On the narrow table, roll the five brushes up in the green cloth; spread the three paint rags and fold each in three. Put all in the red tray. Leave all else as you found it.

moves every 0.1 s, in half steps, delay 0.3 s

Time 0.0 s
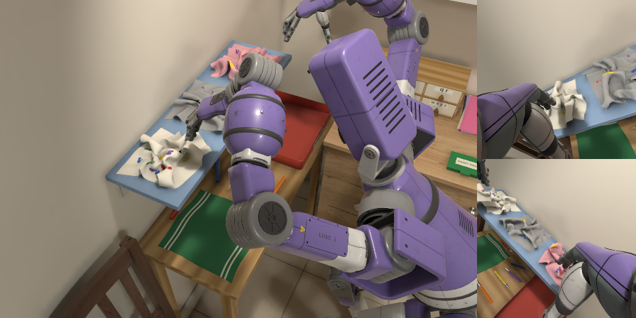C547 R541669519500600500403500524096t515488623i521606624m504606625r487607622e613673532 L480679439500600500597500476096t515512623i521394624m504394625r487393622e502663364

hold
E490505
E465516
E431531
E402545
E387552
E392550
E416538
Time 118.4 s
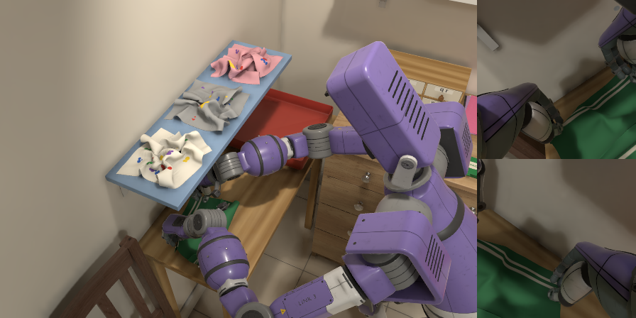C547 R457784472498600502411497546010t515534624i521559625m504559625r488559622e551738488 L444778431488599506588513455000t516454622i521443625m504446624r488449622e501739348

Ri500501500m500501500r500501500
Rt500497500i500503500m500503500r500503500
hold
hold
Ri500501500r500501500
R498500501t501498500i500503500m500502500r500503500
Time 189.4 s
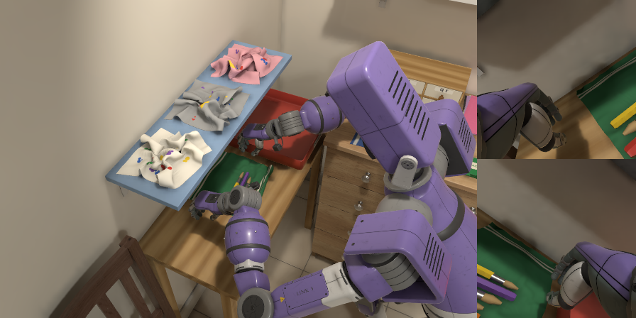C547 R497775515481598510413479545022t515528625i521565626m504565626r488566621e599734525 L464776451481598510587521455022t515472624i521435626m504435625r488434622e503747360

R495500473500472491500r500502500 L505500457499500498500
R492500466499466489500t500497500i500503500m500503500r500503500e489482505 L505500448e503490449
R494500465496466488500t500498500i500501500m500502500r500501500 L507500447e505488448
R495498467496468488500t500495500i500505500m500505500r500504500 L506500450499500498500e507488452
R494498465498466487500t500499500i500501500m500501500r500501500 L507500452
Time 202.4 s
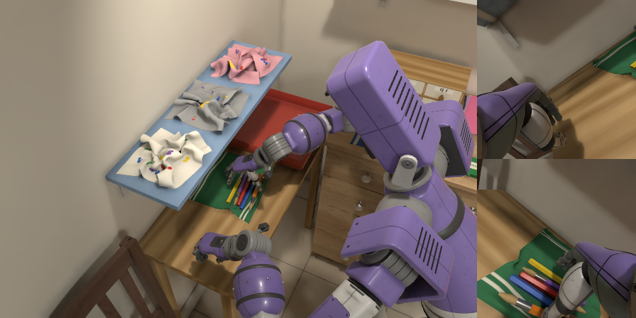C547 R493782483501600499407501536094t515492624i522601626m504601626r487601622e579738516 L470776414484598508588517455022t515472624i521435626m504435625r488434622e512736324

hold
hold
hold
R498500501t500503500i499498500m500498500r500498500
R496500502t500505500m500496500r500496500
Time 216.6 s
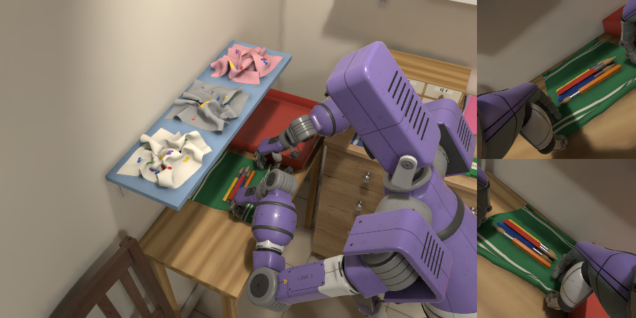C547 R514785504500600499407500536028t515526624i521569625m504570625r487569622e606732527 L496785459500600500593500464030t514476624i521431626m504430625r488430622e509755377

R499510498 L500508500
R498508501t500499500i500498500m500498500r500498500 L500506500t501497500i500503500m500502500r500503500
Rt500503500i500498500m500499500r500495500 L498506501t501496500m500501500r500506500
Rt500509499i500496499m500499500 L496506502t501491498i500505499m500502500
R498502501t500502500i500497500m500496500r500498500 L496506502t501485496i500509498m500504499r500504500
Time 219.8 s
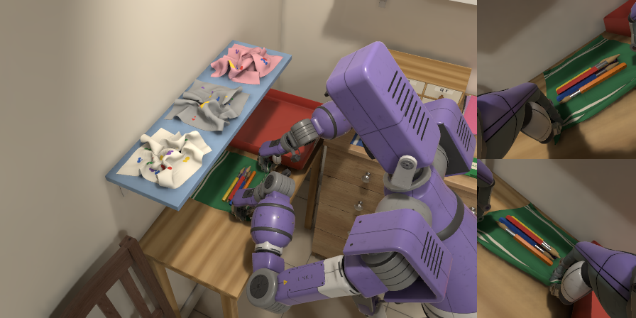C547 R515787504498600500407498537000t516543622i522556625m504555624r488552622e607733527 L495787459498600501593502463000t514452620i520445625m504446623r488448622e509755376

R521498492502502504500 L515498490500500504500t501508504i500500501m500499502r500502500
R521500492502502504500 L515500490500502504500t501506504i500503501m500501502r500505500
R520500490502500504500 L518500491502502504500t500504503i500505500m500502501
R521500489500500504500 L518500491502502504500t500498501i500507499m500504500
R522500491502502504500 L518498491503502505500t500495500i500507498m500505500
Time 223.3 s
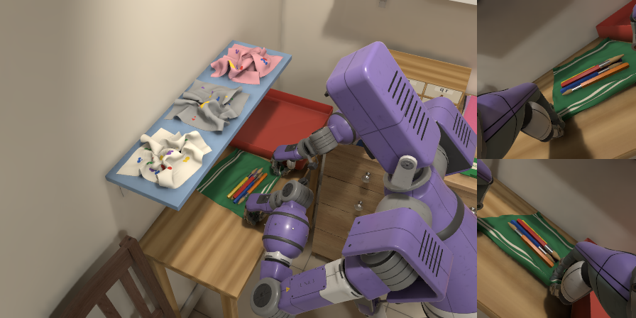C547 R525786499491600504408490539000t516543622i522556625m504555624r488552622e617733527 L503786454491600504592510461000t513460625i521451625m504450626r488449622e511758371

Lt501497499i499501499
Lt501497499
hold
hold
hold
hold
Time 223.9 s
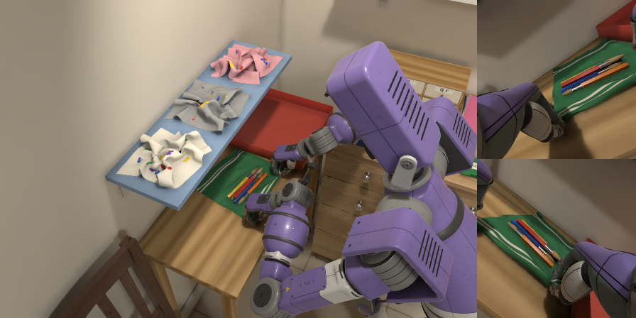C547 R525786499491600504408490539000t516543622i522556625m504555624r488552622e617733527 L503786454491600504592510461000t514459624i521451625m504450626r488449622e511758371

hold
hold
hold
hold
hold
Li501498500
hold
Lt501497499
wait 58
L498494501i501497500m500499499r500499500
L497488504498502496500t501499499i501494501
L496488506t501506500i501491501m500493500r500493500
L494492505498502496500t501502500i500494501m500497501r500497500
L490494507498502496500t500506500i500490500m500493500r500493500
L489498510498502496500t500501500i500494500m500498500r500498500
L489500510498502496500t500506500i500489500m500493500r500494500
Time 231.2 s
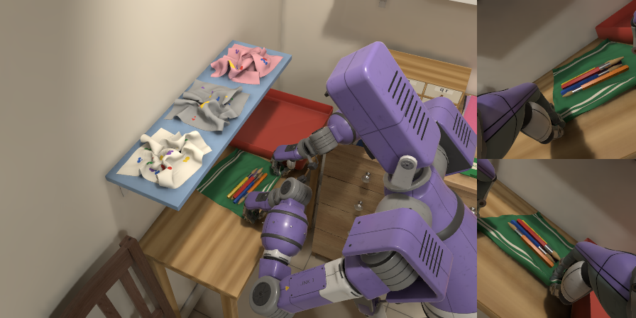C547 R525786499491600504408490539000t516543622i522556625m504555624r488552622e617732527 L503784455493600503591508460000t514461624i522449626m504448625r488447622e510757372

L489500510t501502500i499497499m500498500r500498500
L488502511499500498500t501506500i499494499m500493500r500493500
L488502511498502496500t501502500i499500499m500498500r500498500
L488500508t500506500i500494500m500493500r500493500
L490502507501500497500t500509500i500491500m500491500r500491500
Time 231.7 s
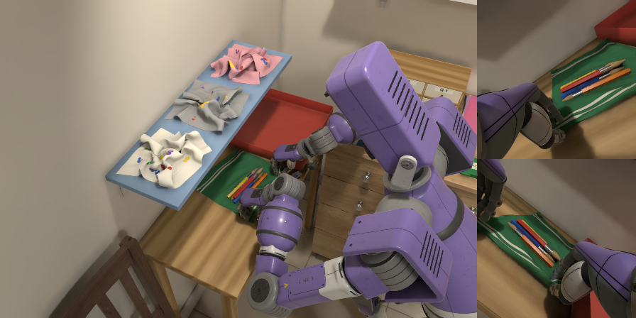C547 R525786499491600504408490539000t516543622i522556625m504555624r488552622e617733527 L500784457496600502591505458012t514467624i522439626m504440625r488440622e509755374

L494506505499500498500
L497510504
L497512504
L499514503
L500512500
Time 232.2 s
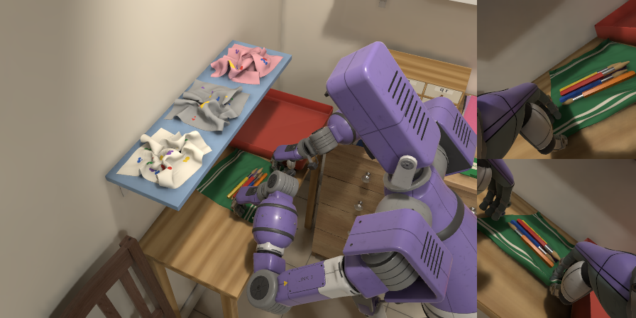C547 R525786499491600504408490539000t516543622i522556625m504555624r488552622e617733527 L497785460498600500591502458033t515477624i521429625m503429625r488429622e509755376

L500510500
L500508500
L500508500t500498500i500502500m501502500r500502500
L498508501t501495500r500506500
L496508502t501488498i500506499m500503499r500505500
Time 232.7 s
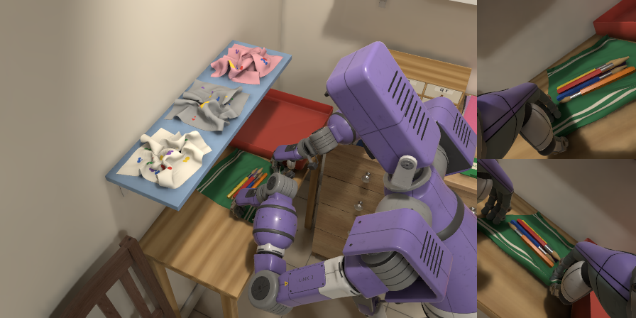C547 R525786499491600504408490539000t516543622i522556625m504555624r488552622e617733527 L497788460498600500591502458036t515478624i521428625m503428625r488428622e510756375

Lt502480496i500509498m500505499r500504500
L494508501t502481496i500509498m500505499r500502500
L494506501t502484495i500509498m500506499r500503500
Lt501490496i500508498m500505499r500504500
L498504501t501493498m500504500r500504500
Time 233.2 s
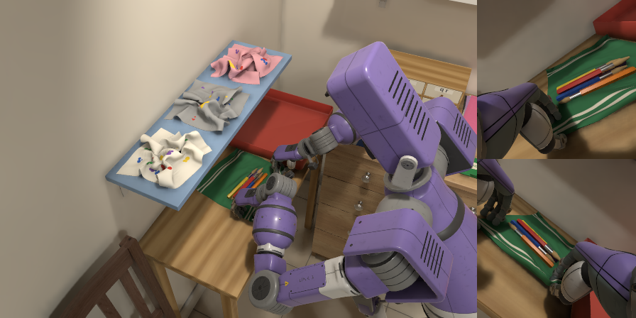C547 R525786499491600504408490539000t516543622i522556625m504555624r488552622e617733527 L496788460499600500590501457027t515473624i521432625m504431625r488433622e510756376

L496502502t500494499i499506499m500504500r500504500
L496502502t500494498
L496504500t500492497i499508498m500503499r500503500
L494504501i500508498m500504500r500503500
L494504501t501491497
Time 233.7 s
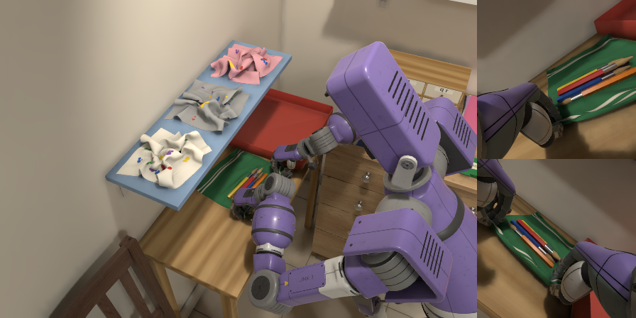C547 R525786499491600504408490539000t516543622i522556625m504555624r488552622e617733527 L495788461498600501590502457001t517456620i521441623m504440623r488439622e510756376

L495504503i500509497r500502500
Lt501489496i500510497m500503499r500502500
L496504500m500503499r500502500
L497504499e495494498
Lt501488496i499510497m500504499r500501500
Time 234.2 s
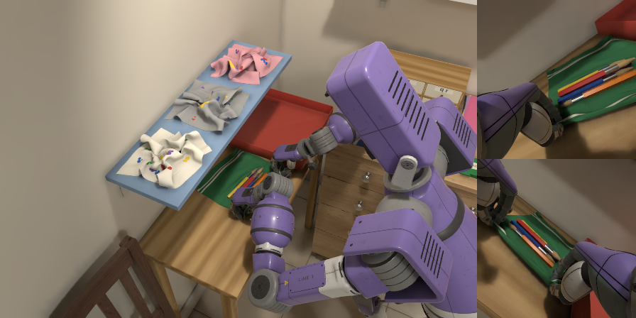C547 R525786499491600504408490539000t516543622i522556625m504555624r488552622e617733527 L494788462498600501590502457000t517456621i521441624m504443624r488443622e510755376

Lt500488495r500501500
Lt500487495i499511496r500501500
Li499512496m501504499r500502500
hold
Lt501486494m500504498
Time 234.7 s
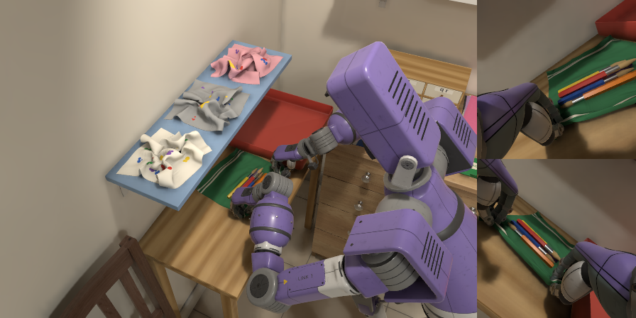C547 R525786499491600504408490539000t516543622i522556625m504555624r488552622e617733527 L494788462498600501590502457000t517456621i521442625m504444624r488445622e509754376

Lm500504498
hold
L499502498
L499498498
L501496497i500513495r500501500
L502494499
L504496498
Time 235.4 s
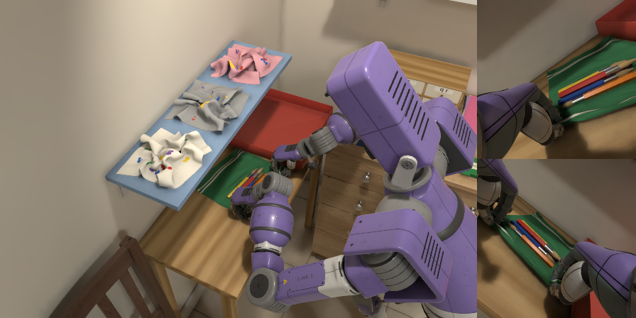C547 R525786499491600504408490539000t516543622i522556625m504555624r488552622e617733527 L494788462498600501590502457000t517456622i520442625m504445624r488447622e509754376

R499500498 L506498495
R501500497499502498500 L509500491501500502500
R500500496 L509498491
R498500496499502498500 L509498491
R498500496 L511500490
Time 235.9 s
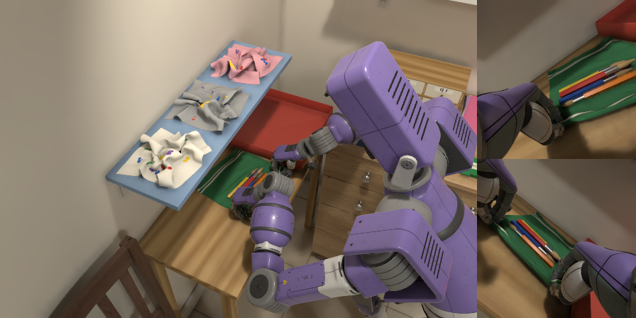C547 R525786499491600504408490539000t516543622i522556625m504555624r488552622e616733527 L495787461498600501590502457000t517456622i521442625m504445624r488448622e509754376

R500500496499500498500 L511500490501500502500
R500500496499500498500 L511500490
R500500496499502498500 L512498489
R500500496 L514500488
R500500496499502498500 L514500488501500502500
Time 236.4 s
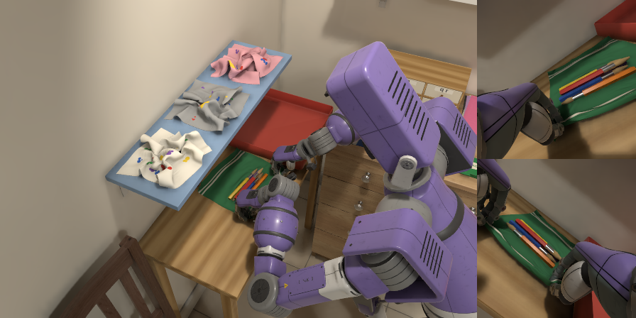C547 R525786498493600503409492540000t516543622i522556625m504555624r488552622e615733527 L497787458497600502590504457000t517456622i521442625m504445624r488448622e509755374

R500500496 L515500486
R499500494499502498500 L515498486
R499500494 L513500487
hold
L504500498
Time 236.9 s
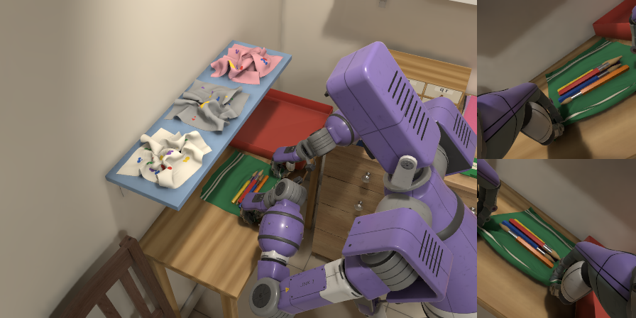C547 R525786497494600502409494542000t516543622i522556625m504555623r488552622e614734526 L501787455496600502590505457000t517456622i521442625m504445624r488448622e510757371

hold
hold
R499492503499502498500 L496490500500502500500
R497482504499504498500 L492480502500504500500
R496478504499504498500 L487478502499504498500e485482501
R495480507500504496500 L487480502498504496500
